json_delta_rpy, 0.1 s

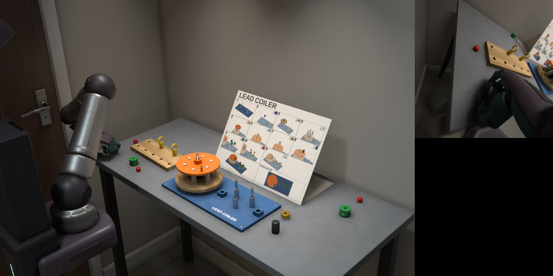R 408 395 799, 0 0 -100, 87 -49 0, 23, tips 16 21 107, 17 73 108, 6 43 75, -10 40 66, -21 39 59. Base. Camera -463 -1225 1733, 59 68 -44, 74 -68 -5

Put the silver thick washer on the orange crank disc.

{"arm": {"grip": 0.24}}
